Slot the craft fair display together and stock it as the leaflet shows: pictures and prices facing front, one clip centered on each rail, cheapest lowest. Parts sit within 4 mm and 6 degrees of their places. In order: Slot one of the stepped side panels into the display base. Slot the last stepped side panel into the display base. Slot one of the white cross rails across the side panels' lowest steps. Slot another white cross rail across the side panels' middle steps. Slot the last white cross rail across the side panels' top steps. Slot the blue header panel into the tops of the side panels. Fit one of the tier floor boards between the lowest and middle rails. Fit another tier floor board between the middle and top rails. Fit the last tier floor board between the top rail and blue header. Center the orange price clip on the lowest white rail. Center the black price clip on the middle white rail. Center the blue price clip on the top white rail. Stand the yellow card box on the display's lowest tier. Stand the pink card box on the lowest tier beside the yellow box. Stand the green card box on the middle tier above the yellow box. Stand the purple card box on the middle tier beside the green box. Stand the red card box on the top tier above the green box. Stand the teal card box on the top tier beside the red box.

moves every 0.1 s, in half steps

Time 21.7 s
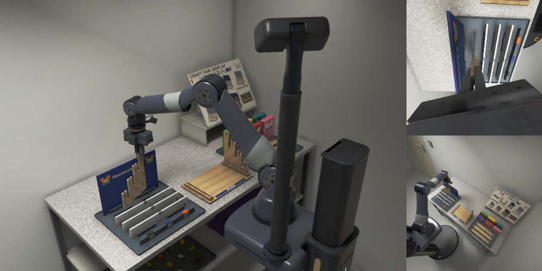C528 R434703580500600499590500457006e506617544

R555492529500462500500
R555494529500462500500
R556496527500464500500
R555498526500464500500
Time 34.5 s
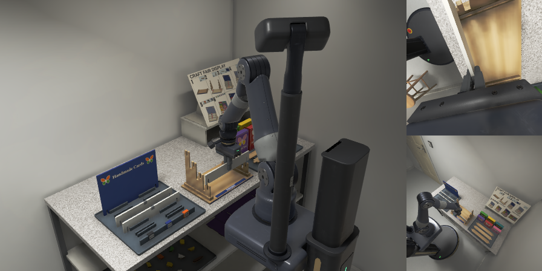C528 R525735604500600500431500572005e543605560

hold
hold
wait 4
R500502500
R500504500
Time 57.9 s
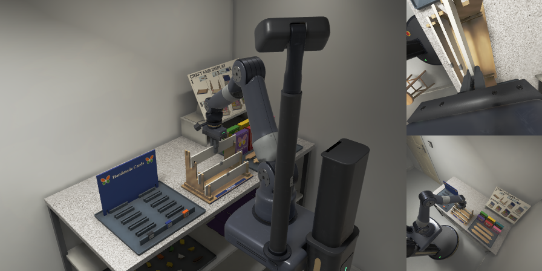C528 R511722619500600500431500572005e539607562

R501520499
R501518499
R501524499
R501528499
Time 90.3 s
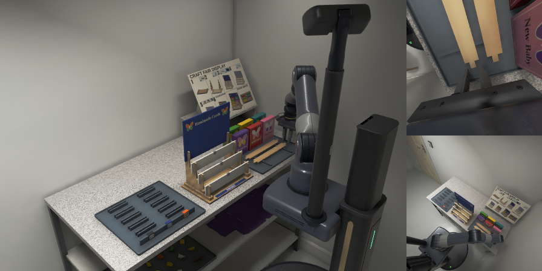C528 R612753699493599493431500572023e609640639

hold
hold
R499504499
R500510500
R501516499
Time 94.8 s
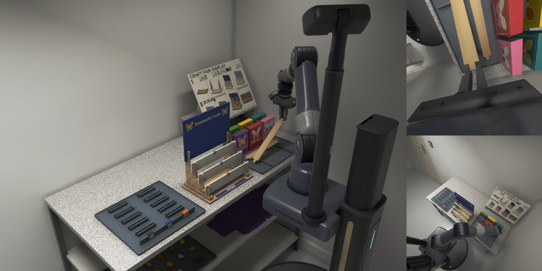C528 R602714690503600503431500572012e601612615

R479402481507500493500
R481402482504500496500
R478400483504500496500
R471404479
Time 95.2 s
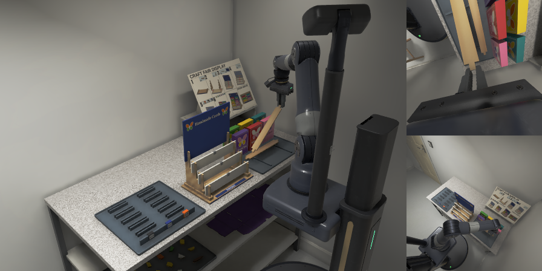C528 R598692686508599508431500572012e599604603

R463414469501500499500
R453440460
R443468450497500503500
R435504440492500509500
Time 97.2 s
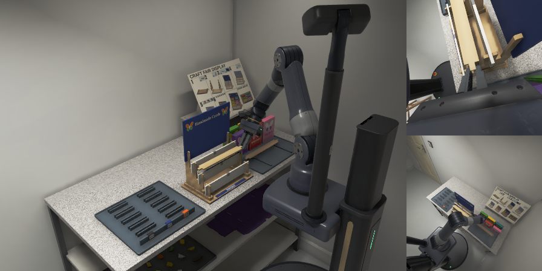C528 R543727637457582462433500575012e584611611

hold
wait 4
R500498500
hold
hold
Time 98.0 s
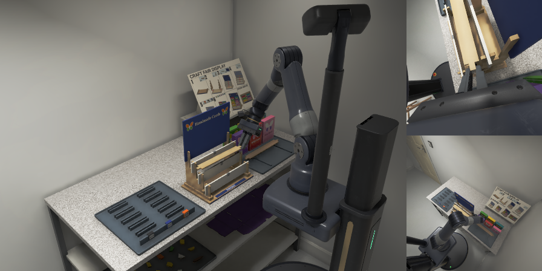C528 R543727637457582462434500575012e584611612

hold
hold
R501500499
hold
R503500500
hold
R501498499
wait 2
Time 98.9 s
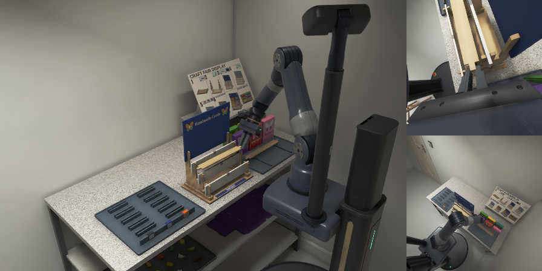C528 R543727637457582462434500575012e584611612

R497500497
R496500496499502501500
R494500500499500501500
R493498505
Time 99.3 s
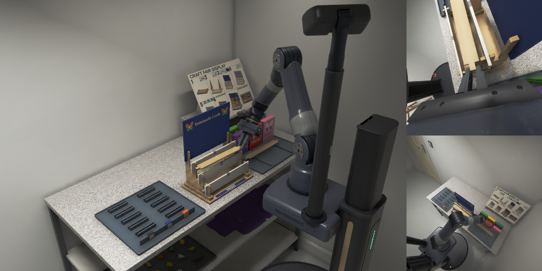C528 R542727637457581461434500575012e583612612

R491498510500496500500
R489500512500496500500
R492502509
R497504503
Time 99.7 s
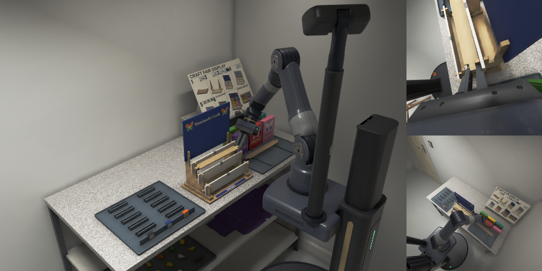C528 R540728639458582460432501573012e582613614

R499508501
R500512500
R500514500
R503516500
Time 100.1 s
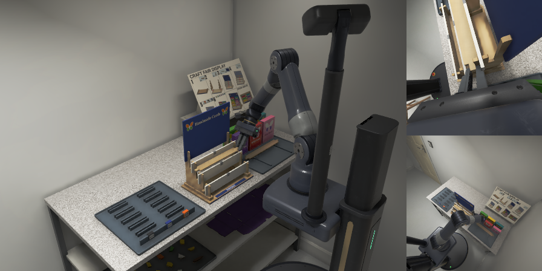C528 R539731640458581460432501573012e581615615

R501518499
R501520499
R501524499500498500500
R501530499
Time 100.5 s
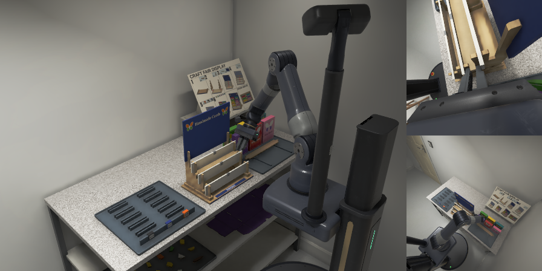C528 R539735640458582460432501573012e580617618

R501534499
R501532499
R501524499
R501512499
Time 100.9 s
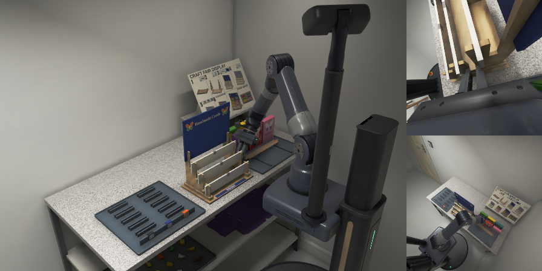C528 R539742640458581460431501573012e579622622

hold
hold
hold
R501500499500498500510
R501500499500498500504
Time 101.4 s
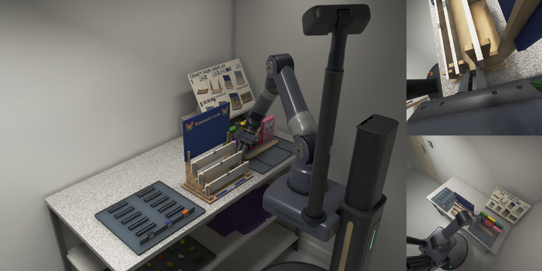C528 R539742640458581460431500572016e579622622

R506498503500500500500
R515494511
R523488519
R532480527504500498500
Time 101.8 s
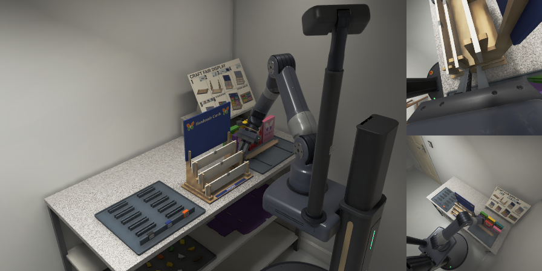C528 R543741643458581460431500573016e580622623

R544482538508502497508
R559492551511502494500
R569502564515500492500
R575508572517500491500
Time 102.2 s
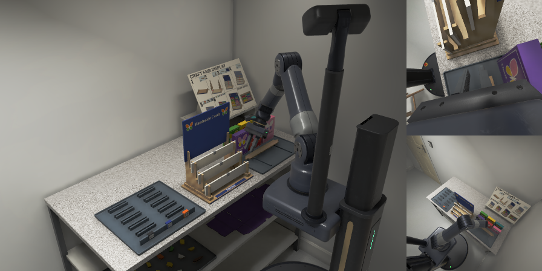C528 R556740655462587468432497573023e587621624

R578512575517502491500
R577514573515502492500
R577514576518500492500
R577514576518500492500
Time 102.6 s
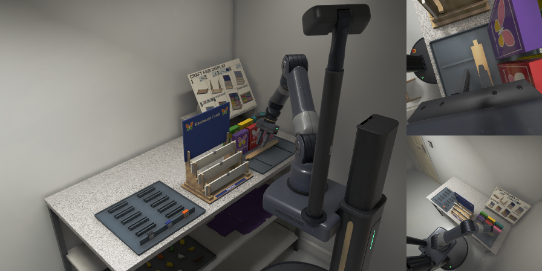C528 R573743672467592480432491573023e595624628

R575514575517502491500
R574514576517502491500
R573514578517502491500
R571516579518502492500
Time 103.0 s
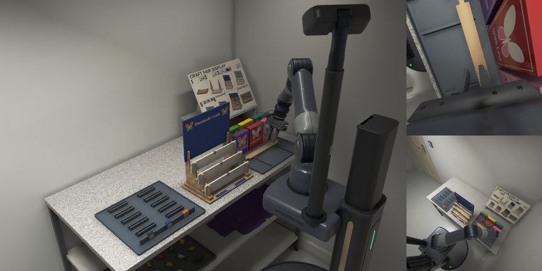C528 R589746689472596491432487573023e603630633

R565516577518502492500
R557514568515500492500
R541512556511500494500
R529510546510502495500
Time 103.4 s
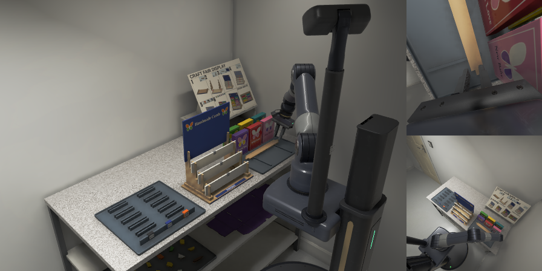C528 R601749703477597501432483571023e608637638

R518510533510502495500
R512514522510500495500
R508514515
R505508507504500498500
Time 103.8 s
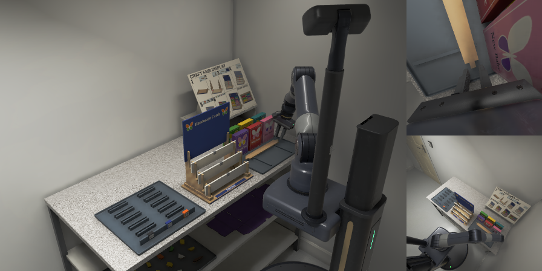C528 R603752708479598506432481571023e609641640

hold
R500498500
hold
R500500497
hold
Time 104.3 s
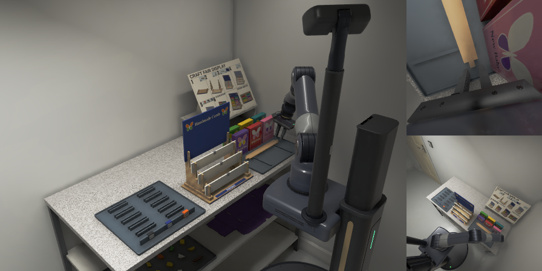C528 R603753709479598507432481570023e609641640

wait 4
R499498499
hold
hold
R500498497
hold
hold
R499506499497500497500
R500514500493500493500
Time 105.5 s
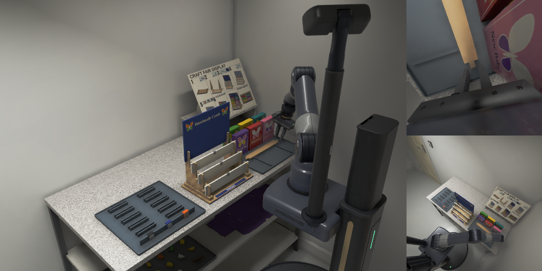C528 R603753708480598506431482571023e608642640

R500518500
R499518499
R500512497
R500506497
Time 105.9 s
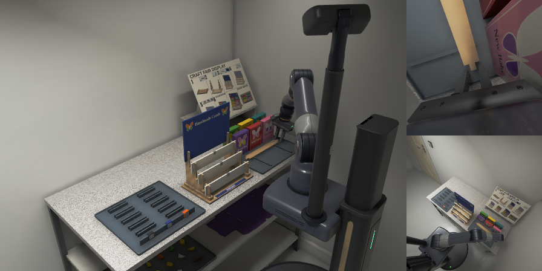C528 R603757709482598503431485571023e608645642

hold
hold
R500498500500500500497
R500498500500500500496
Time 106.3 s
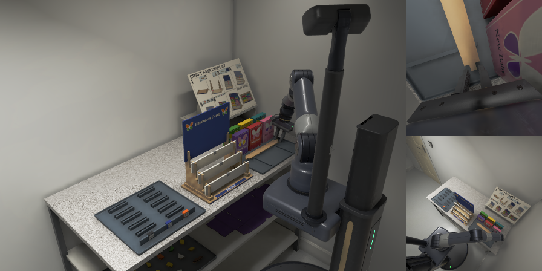C528 R603757709482598503431485571023e608645642

hold
R500498497500500500497
hold
R500498497500500500497
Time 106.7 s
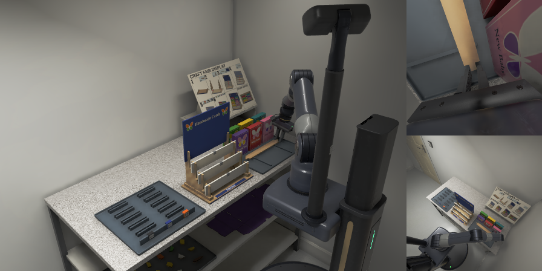C528 R603757709482598503431485571016e608645642

hold
R500498500500500500497
hold
hold
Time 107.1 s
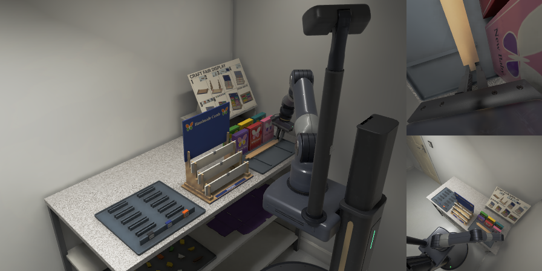C528 R603757709482598503431485571013e608645642

R500490497500500500496
R498474496500500500509
R495452493
R494434492499500499500
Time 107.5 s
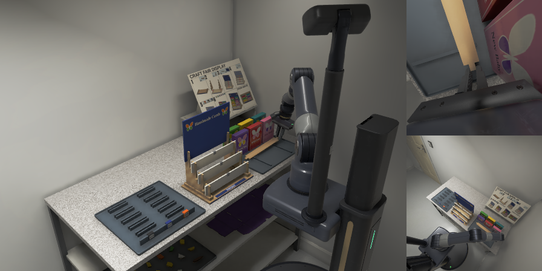C528 R603754708482598503431486571012e607642640

R491426489496500496500
R487424485491500492500
R484424482490500491500
R481428480490500491500
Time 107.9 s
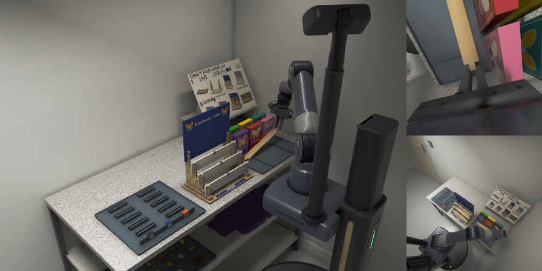C528 R600736706487599498431493572013e604633635

R482440481491500492500
R487458485494500495500
R491474489496500496500
R495486493
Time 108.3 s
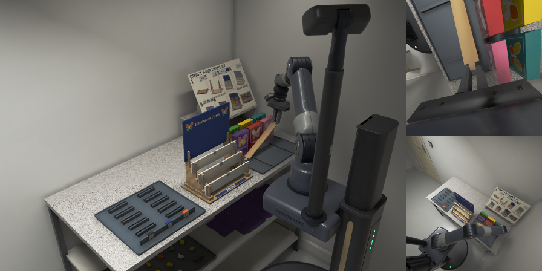C528 R597726702492599493431499572013e601628631

hold
R500498497
hold
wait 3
R501498499500500500490
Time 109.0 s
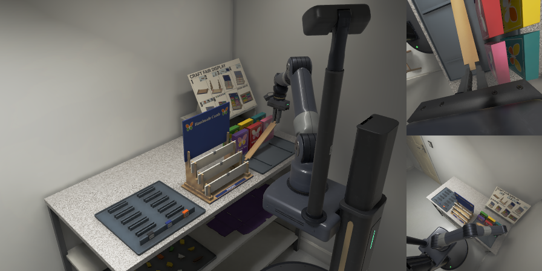C528 R596725702492599493431500572013e601628631

R500496497501500499500
R494480492505500494500
R488462486509500490500
R484438482514500485500
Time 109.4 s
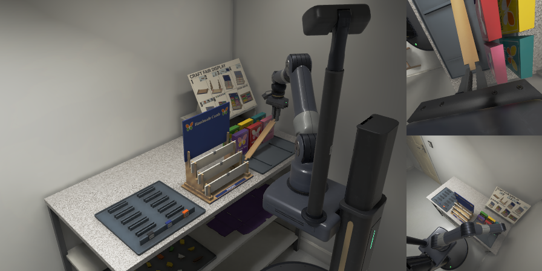C528 R595720701498600498431500572012e599624628

R481420480515500484500
R481404480511500488500
R484398479507500493500
R487392482504500496500
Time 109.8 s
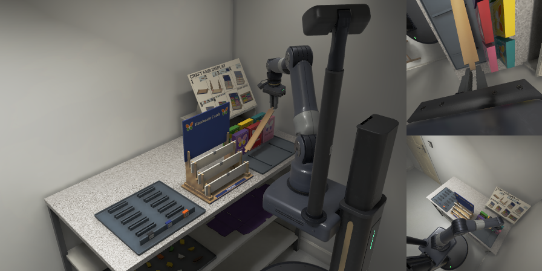C528 R591699696506600506431500572012e596612615

R485392481503500497500
R484394479501500496500
R479396475501500496500
R467406467
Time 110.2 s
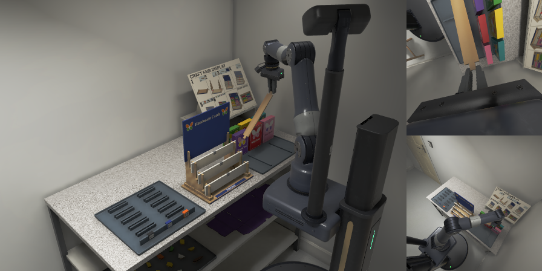C528 R587678693509599508431501572012e595606606

R459426456
R447462446497500503500
R439502436493500507500
R435536435485500516500
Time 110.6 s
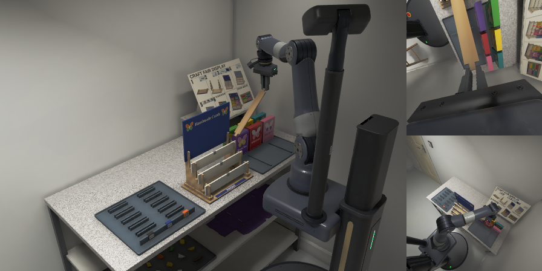C528 R574671679505600505431500572012e592601596

R436560436478500521500
R440574442476500524500
R441580443476500526500
R442580444476500526500
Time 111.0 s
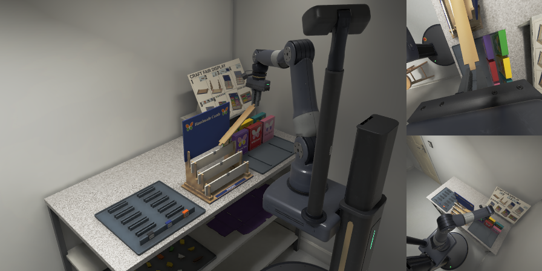C528 R560687667488598487431501572012e591602597

R442576444477500525500
R441574443478502524500
R441574440478502524500
R442574439478502524500
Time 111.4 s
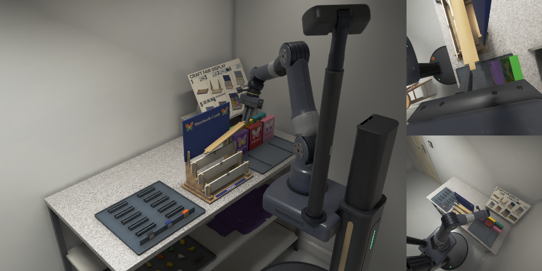C528 R547704654471591471431501573012e588605602

R447568443480502525500
R453558451484502520500
R463542463486502515500
R472526480492502509500
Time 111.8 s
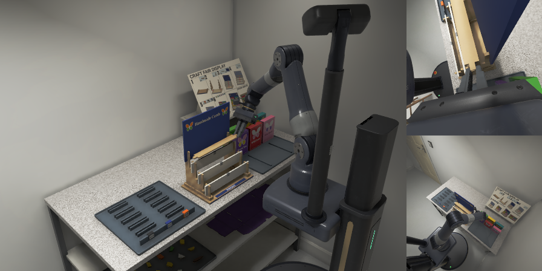C528 R538715645459583462432501573012e584609609

R483512498497504503500
R492504503
R497500503499502501500
hold
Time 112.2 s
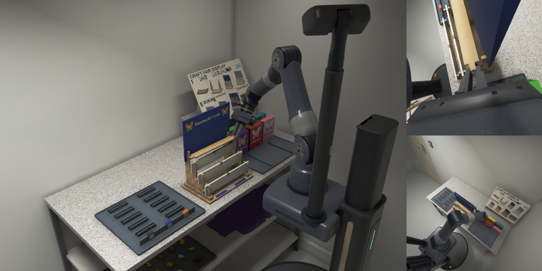C528 R535717645457582461434501575012e582611610

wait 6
R501500499
hold
hold
hold
R497500497
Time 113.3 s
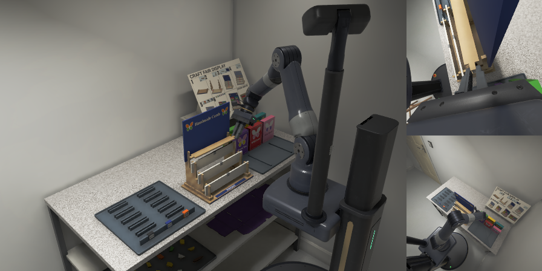C528 R536717645457582461434501575012e582611610

R494500497499500501500
R493500499
R493498505499498501500
R492498509499496501500
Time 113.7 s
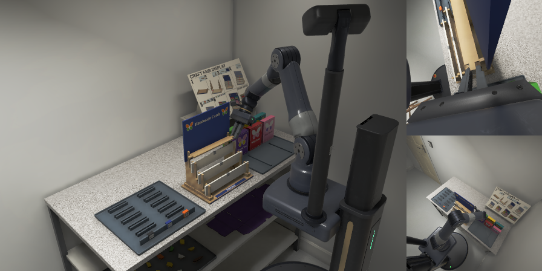C528 R534717645457581460433501574012e581611611

R489500512500496500500
R492502509
R496504504
R500508500
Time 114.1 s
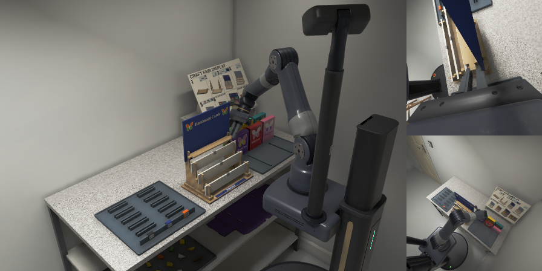C528 R532718647458581459432501573012e580613613

R501512499
R501514499
R501516499
R501518499
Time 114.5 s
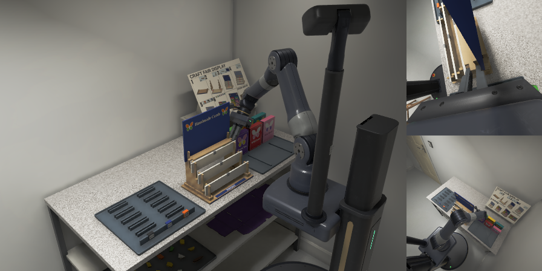C528 R532721647458581459432501573012e579615614

R501520499
R501524499
R501530499500498500500
R501534499
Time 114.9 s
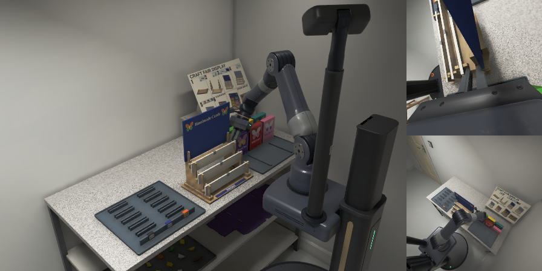C528 R532728647458581459431501573012e578617617

R501534499
R501522499
R501510499
R501502499
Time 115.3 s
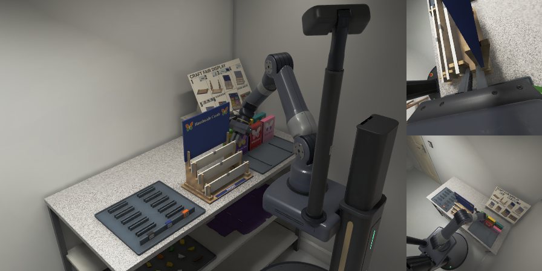C528 R532732647458581459431501573012e577620620

hold
hold
R501500499500500500510
R501500499500500500504
R506498503
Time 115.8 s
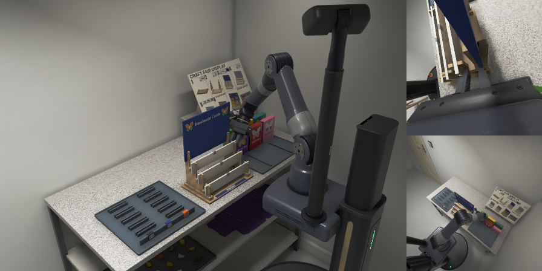C528 R532732647458581459431501573017e577620620

R516494509
R523486516
R529482521501500499500
R533480514504500496500
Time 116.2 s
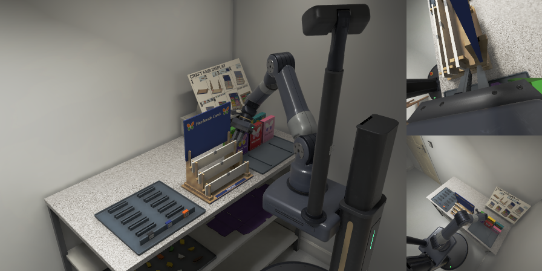C528 R535730650458581459431501573015e580620620

R537482498505500494500
R536486479507500493500
R534488463507498493500
R526486445508498491500
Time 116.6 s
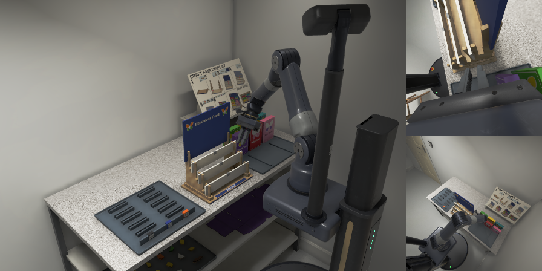C528 R544727647463585463431501573016e583614615

R513486427509500490500
R492488414511500491500
R475492409509500490500
R459498408508500491500
